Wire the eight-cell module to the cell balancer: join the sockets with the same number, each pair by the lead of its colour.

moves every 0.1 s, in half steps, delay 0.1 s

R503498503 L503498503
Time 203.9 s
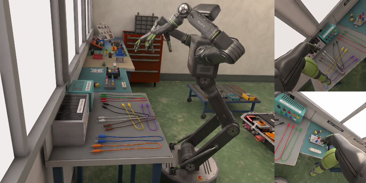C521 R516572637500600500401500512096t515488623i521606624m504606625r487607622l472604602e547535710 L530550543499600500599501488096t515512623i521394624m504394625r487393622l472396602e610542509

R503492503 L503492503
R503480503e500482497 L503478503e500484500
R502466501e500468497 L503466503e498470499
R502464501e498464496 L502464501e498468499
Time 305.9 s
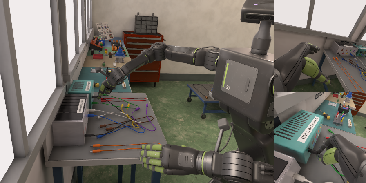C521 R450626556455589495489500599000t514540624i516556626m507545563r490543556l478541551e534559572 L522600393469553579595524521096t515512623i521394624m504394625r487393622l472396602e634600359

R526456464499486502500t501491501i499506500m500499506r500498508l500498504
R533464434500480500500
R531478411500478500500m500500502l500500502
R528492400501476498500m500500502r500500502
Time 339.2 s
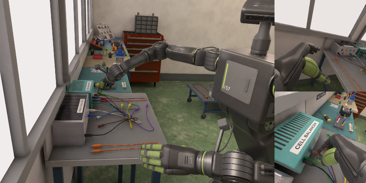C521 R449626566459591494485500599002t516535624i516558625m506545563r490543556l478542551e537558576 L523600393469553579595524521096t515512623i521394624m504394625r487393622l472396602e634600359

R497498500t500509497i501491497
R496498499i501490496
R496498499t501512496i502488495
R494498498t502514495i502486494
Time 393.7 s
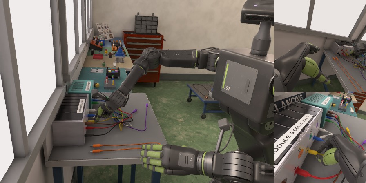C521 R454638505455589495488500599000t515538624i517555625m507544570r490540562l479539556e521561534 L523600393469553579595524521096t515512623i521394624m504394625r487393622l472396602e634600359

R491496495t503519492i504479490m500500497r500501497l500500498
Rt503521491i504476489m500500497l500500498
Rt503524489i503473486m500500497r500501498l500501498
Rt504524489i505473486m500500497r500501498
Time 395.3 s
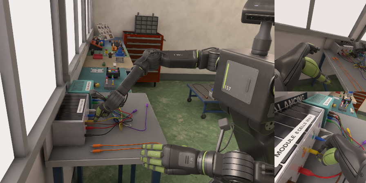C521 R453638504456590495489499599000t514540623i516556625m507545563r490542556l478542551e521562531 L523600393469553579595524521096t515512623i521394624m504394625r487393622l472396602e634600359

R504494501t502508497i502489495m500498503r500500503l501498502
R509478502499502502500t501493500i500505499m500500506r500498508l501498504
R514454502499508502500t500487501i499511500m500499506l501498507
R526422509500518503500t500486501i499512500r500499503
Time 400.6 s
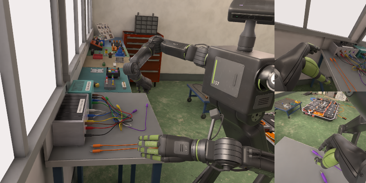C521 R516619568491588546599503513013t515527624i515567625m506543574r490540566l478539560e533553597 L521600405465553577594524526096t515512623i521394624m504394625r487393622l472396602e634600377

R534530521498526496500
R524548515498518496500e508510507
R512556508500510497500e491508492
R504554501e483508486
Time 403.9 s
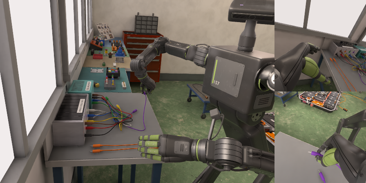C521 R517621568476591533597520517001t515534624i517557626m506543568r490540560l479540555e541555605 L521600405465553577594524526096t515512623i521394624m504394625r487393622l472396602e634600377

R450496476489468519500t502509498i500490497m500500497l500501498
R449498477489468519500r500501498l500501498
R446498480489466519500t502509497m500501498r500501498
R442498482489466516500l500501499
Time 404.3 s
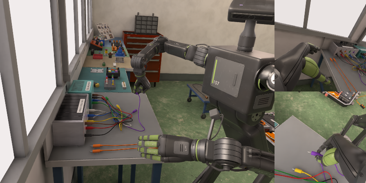C521 R505619562457588518586535536001t516534625i517557627m506543564r490541557l478541552e539554603 L521600405465553577594524526096t515512623i521394624m504394625r487393622l472396602e634600377

R441500486491466513500
R438500492492464512500r499502500
R437498496492462512500m500501500
R441498505494462510500t501511497i501488496
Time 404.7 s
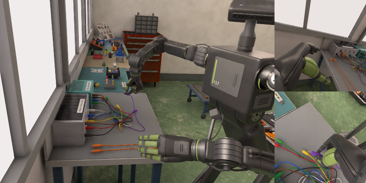C521 R491619558445584499570547554002t516534624i516557627m506544563r490542556l478542551e539554603 L521600405465553577594524526096t515512623i521394624m504394625r487393622l472396602e634600377

R441498513496462507500t502513496i502487495
R446498523498462506500t502515495i503485494
R450498531499462504500t502517494i503483493r500500499
R452498538503462500500t502519493i502482493
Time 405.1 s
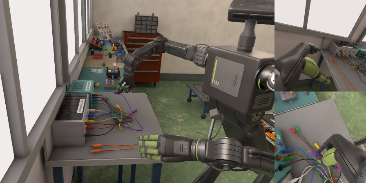C521 R477619560444580480550552569002t516534624i517556626m506545563r489543556l478542551e541555605 L521600405465553577594524526096t515512623i521394624m504394625r487393622l472396602e634600377

R451496539508462499500t502517494i502484494e503494500
R451496539514464499500t502511497i502490497m500500499e492492493
R452494538518468497500t501512496i502487495e483492486
R456496536524470497500t501511497i501488496
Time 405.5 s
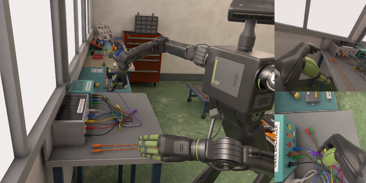C521 R467619568451582470529548583001t516535624i516557626m506545563r490543556l478542551e541554605 L521600405465553577594524526096t515512623i521394624m504394625r487393622l472396602e634600377

R460496531528472498500t501509498i501490497
R467496527531476500500t501509497
R472496523533478505500
R476500522533480507500
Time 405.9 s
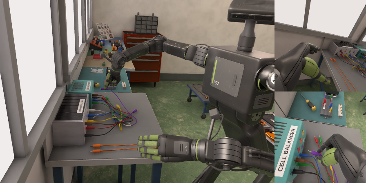C521 R457619575459588477511530595002t516534624i516557626m506545562r490543556l478542551e537553601 L521600405465553577594524526096t515512623i521394624m504394625r487393622l472396602e634600377

R480508520530482508500m500500501
R483528514528484508500
R485548511522486505500
R490554505513492506500
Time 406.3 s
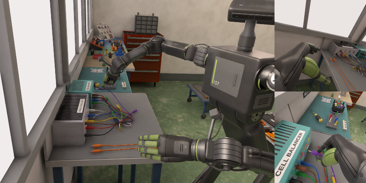C521 R452623580457590492496508600002t516534624i516557626m506545563r490543556l478542551e534554598 L521600405465553577594524526096t515512623i521394624m504394625r487393622l472396602e634600377

R494552500506496505500t501510497
R498546499503498503500
R500538500502498501500
R500520500
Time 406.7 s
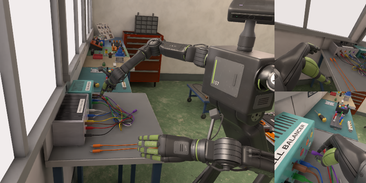C521 R450634581455589496492501600002t516534624i516557627m506545563r490543556l478542551e530557594 L521600405465553577594524526096t515512623i521394624m504394625r487393622l472396602e634600377

Rt500509498
hold
hold
hold
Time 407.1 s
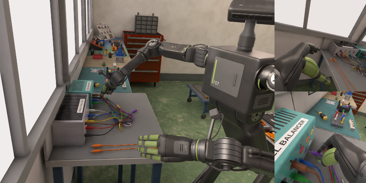C521 R450637581454589496491500600002t516534624i516557626m506545563r490543556l478542551e529558593 L521600405465553577594524526096t515512623i521394624m504394625r487393622l472396602e634600377

hold
R504496498
hold
hold
hold
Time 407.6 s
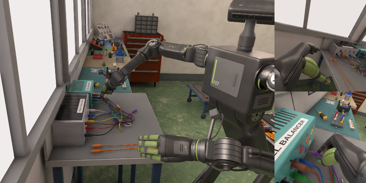C521 R450637581454589496491500600002t516534625i516557626m506545563r490543556l478542551e530558594 L521600405465553577594524526096t515512623i521394624m504394625r487393622l472396602e634600377

R496496499501496498500
R489496498501490498500
R487496497
R489498498
hold
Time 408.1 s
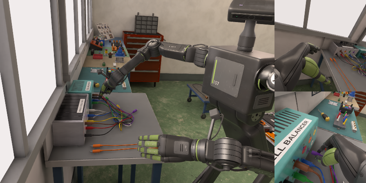C521 R448637580455589494487500599002t516534625i516557626m506545563r490543556l478542551e529558593 L521600405465553577594524526096t515512623i521394624m504394625r487393622l472396602e634600377

hold
Rt500511496
Rt500510497
Ri502491497
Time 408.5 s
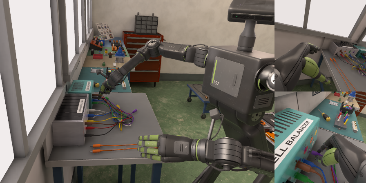C521 R447637580455589494487500599002t515534624i516557626m506545563r490543556l478542551e529558592 L521600405465553577594524526096t515512623i521394624m504394625r487393622l472396602e634600377

R500496500
R498496499
R496496499t501510497i502489497
R494498498t501512496i501487496
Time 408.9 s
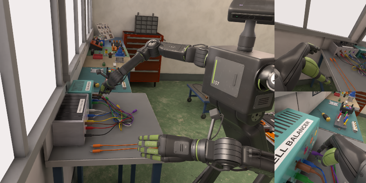C521 R447637580455589494487500599002t515534624i516557626m506545563r490543556l478542551e528558592 L521600405465553577594524526096t515512623i521394624m504394625r487393622l472396602e634600377

R494498498t502514495i502486495
R494496498t503516495i502484494
R493496496t504517494i503482493
Rt504519493i503481492
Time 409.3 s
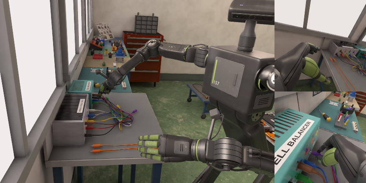C521 R446637580455589494487500599001t513535624i516556626m506545563r490543556l478542551e528558591 L521600405465553577594524526096t515512623i521394624m504394625r487393622l472396602e634600377

Rt505519493m500500499
R495498496
hold
hold
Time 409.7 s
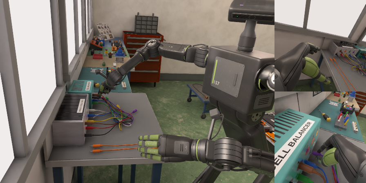C521 R446637580455589495488500599001t513535624i516556626m506546563r490543556l478542551e528558591 L521600405465553577594524526096t515512623i521394624m504394625r487393622l472396602e634600377

hold
hold
R501496498t502510497i502490497
R506498500t499500500i499500500
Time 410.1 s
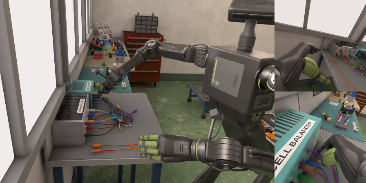C521 R445637580455589495487500599001t514535624i516556626m506546562r490543556l478542551e527558591 L521600405465553577594524526096t515512623i521394624m504394625r487393622l472396602e634600377

R511500499t500498500i500502500
R517504502500502500500t500496500i500504500
R520504504t500496499
R519504503500502503500i499503500
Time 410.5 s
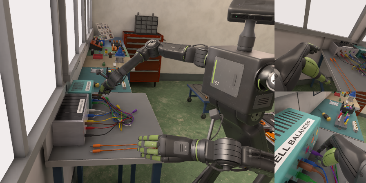C521 R447637580455589494488500599005t514532624i516559626m506545562r490543556l478542551e528558592 L520600405465553577594524526096t515512623i521394624m504394625r487393622l472396602e634600377

R511502502t500499500i499504499m500500502r500499501l500499501
Rt500501501i499502499m500497504r500499502
Rm500497506r500498506l501498505
Rm500499504r500499504l501499504
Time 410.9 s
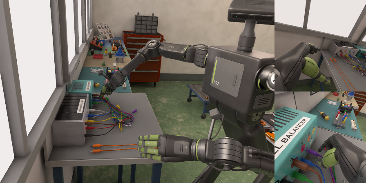C521 R449638580454589495489500599009t514530624i515563626m507545564r490542557l478541552e529559593 L521600405465553577594524526096t515512623i521394624m504394625r487393622l472396602e634600377

Rt501505500i501495500m500501508r500499508l501499507
R504496495498500499500t501505500
R504496493t501505500i501494500r500499504
Rt500505500i500494500
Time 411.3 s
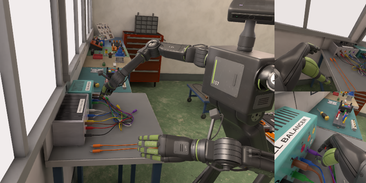C521 R449638580454589495489500599003t515534624i516560626m507543573r490541565l479539559e529559593 L521600405465553577594524526096t515512623i521394624m504394625r487393622l472396602e634600377

Rt500505500i500495500
Rt500501499i500498499
Rt501509497i502490496m500500499r500500499l500500499
Rt502518493i503481492m500500497r500500497l500500497
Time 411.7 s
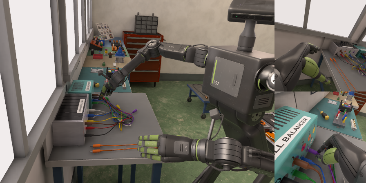C521 R449638579455589494489500599000t515537625i516556626m507544574r490540566l479539560e529559593 L521600405465553577594524526096t515512623i521394624m504394625r487393622l472396602e634600377

Rt503525489i505475488l501500497
R498496499t502521491i504479490m500500497r500500497
R496494499t501513495i502487495m500500497r500500497l501501498
R493494496m500500497l501501498
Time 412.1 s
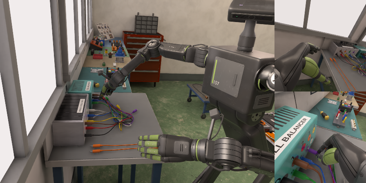C521 R449638580455589495489500599000t515539624i516554625m507544571r490540563l479539557e529559593 L521600405465553577594524526096t515512623i521394624m504394625r487393622l472396602e634600377

R490494494t502516494i503484493m500500497r500500497l500500498
Rt503519493i504480492m500500497r500501497l500500498
Rt502514495i503485494m500500497l500500498
Rt502508498i502491497l500501499
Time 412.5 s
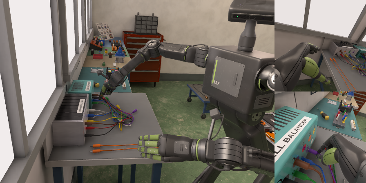C521 R449638579455589495489500599000t514539624i516555625m507544567r490540560l479540554e528559592 L521600405465553577594524526096t515512623i521394624m504394625r487393622l472396602e634600377

Rt501506498i501492497m500500501r500501500
R493494496m500500502r500500502l500500502
R490492497m500500503
R489492498r500500502l501499502
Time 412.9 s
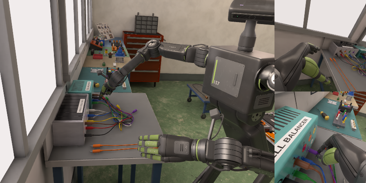C521 R449638579455589495489500599000t514538624i516555626m507544567r490541559l478541553e528559592 L521600405465553577594524526096t515512623i521394624m504394625r487393622l472396602e634600377

R487492497
R484494494
R482494490
R482494490
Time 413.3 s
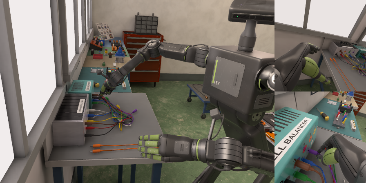C521 R448638580456589495489500599000t513538624i516555626m507544569r490541561l479540555e528559591 L521600405465553577594524526096t515512623i521394624m504394625r487393622l472396602e634600377

R482494490m500499501r500500501l500500501
hold
R484496491
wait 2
R485496493
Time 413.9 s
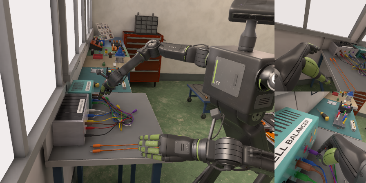C521 R448637580456590495490500599000t513538624i516556626m507543570r490541562l479540556e527559591 L521600405465553577594524526096t515512623i521394624m504394625r487393622l472396602e634600377

R484496494
hold
R485496495
Rt506509498i502489497
R493498496t507511497i502488496
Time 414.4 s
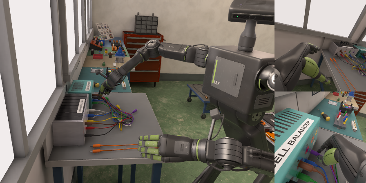C521 R446637579455589495489500599000t509537624i516556626m507543570r490541562l479540556e527559591 L521600405465553577594524526096t515512623i521394624m504394625r487393622l472396602e634600377

hold
R493498496t507513497i502486495m500501499r500500499l500500499
Rt505510497i502489496
R498498496t502504499i501497499m500500499
R504500498t500499500i500501500m500499501r500500501l500500501
R511504502t500496500i499503500r500500501
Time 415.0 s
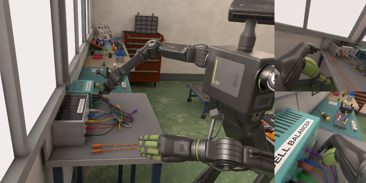C521 R446637579455589495489500599000t509537624i516557626m507544569r490541561l478540555e528559591 L521600405465553577594524526096t515512623i521394624m504394625r487393622l472396602e634600377

R517506504t500494500i499504500
R515506505t503494500i499506499m500500502r500500502l500500501
Rt505497500i500504499l500500502
Rt505500501i500502500m500500502r500500502
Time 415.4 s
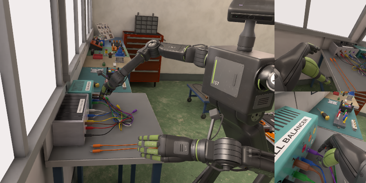C521 R448639580455589494489500599007t510531624i515562626m507543571r490541563l478540557e529559593 L521600405465553577594524526096t515512623i521394624m504394625r487393622l472396602e634600377

Rm499500502r500500502
Rt502505500i500495500m499500503r500499502l501499502
R501496498t501506500i500494500
R501496496502500501500t501506500i501493500
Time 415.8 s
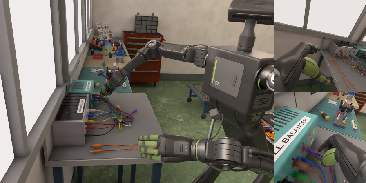C521 R448639580455589494489500599004t515533624i515561626m506543574r490540566l479539559e529559593 L521600405465553577594524526096t515512623i521394624m504394625r487393622l472396602e634600377

Rt500499500i501494500
Ri501493500
Rt501506498i501494498m500500499l500500499
Rt501514496i502488495m500500497r500500497l500500498
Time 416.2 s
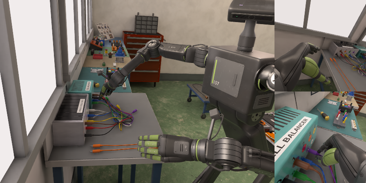C521 R448638580454589495489500599000t515534624i516555626m506543575r490540566l479539560e529559592 L521600405465553577594524526096t515512623i521394624m504394625r487393622l472396602e634600377

Rt501516495i502488494l501500497
Ri502488495m500500497r500500497
R500496500m501500497r500500497l501501497
R496494499m501500497r500500497
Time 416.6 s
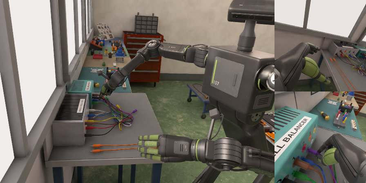C521 R448638580454589495489500599000t515537624i516554625m506543571r490540563l479539557e529559592 L521600405465553577594524526096t515512623i521394624m504394625r487393622l472396602e634600377

R493494496t502514496i503486495m500500497r500500497l500500498
R491494495t503517494i503483493m500500497r500500497l500500498
R491494495t503519493i503480491m500500497l500500498
Rt503522491i504477489m500500497r500501498l500501498
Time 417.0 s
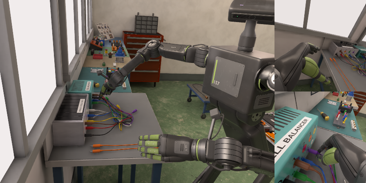C521 R448638580455589495489499599000t514539624i516555626m506543567r491540559l479539554e528559592 L521600405465553577594524526096t515512623i521394624m504394625r487393622l472396602e634600377

Rt504524490i504475488m500500497r499501498l500501498
Rt504526488i503472486
Rm500501498r499501499l500501499
R491494492l500501499
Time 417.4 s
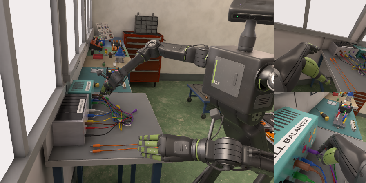C521 R448638580455589496489499599000t513540623i516555626m507543564r490541557l479540552e528559592 L521600405465553577594524526096t515512623i521394624m504394625r487393622l472396602e634600377

R489494491m500501499r500502499
R488494490
R485494490
R484494489
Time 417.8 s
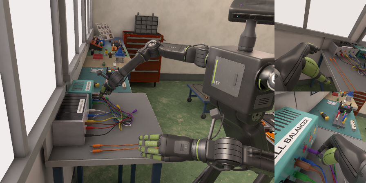C521 R448638580455589496490499599000t513540623i516555626m507545563r490542556l478541551e528559591 L521600405465553577594524526096t515512623i521394624m504394625r487393622l472396602e634600377

R482494487
hold
hold
R481496489
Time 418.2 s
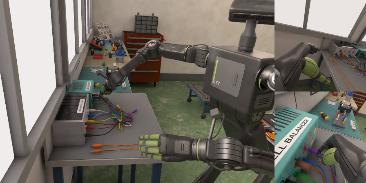C521 R448638580455589496490499599000t513540623i516556626m507545563r490542556l478541551e527559591 L521600405465553577594524526096t515512623i521394624m504394625r487393622l472396602e634600377

hold
R482498490
R484496489
R484496489
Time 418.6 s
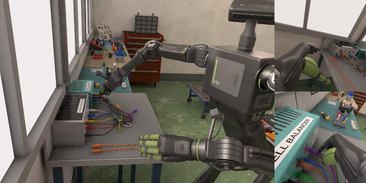C521 R447639579455589496490499599000t513541623i516556626m507545563r490542556l478541551e527559590 L521600405465553577594524526096t515512623i521394624m504394625r487393622l472396602e634600377

hold
hold
R494496495t504522490i505473487m500500501
R506494500t503510496i502486494m500498503r500498502l500499501
R510482501499504502500t502496500i500501498m500500506r500498507l501498505
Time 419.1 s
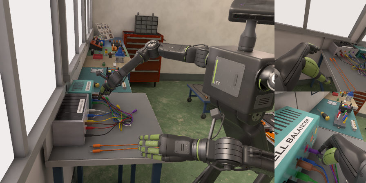C521 R447639579455589496490499599000t513541623i516556626m507545563r490542556l478541551e527560590 L521600405465553577594524526096t515512623i521394624m504394625r487393622l472396602e634600377

R513468500499512502500t501491501i499506499m500499506r500498509l501498508
R517458502502522501500t501491502i499506500
R520460507500530500500m500500502r500501503
R516472506500534500500t500498500m500500502r500500501
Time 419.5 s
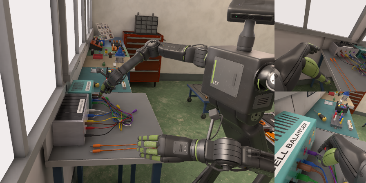C521 R449634580454589500498499600003t515534624i516560625m507543570r490540565l479539558e528558592 L520600405465553577594524526096t515512623i521394624m504394625r487393622l472396602e634600377

R512486510500536500500m500500502l500500501 L502498501
R509494511500536500500i500499500m500500502
R509496511500536500500i500499500m499500502
R511496512500536500500m499500502
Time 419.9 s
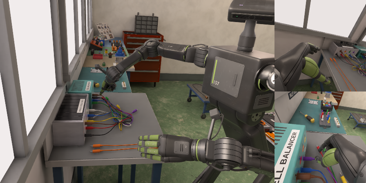C521 R451630582455589511524500597006t515532624i515563626m507543572r490540566l479539560e526558588 L521600405465553577594524526096t515512623i521394624m504394625r487393622l472396602e634600377

R511498512500536500500
R509498511500536500500m500500501
R509498511500536500500
R509498511500536500500
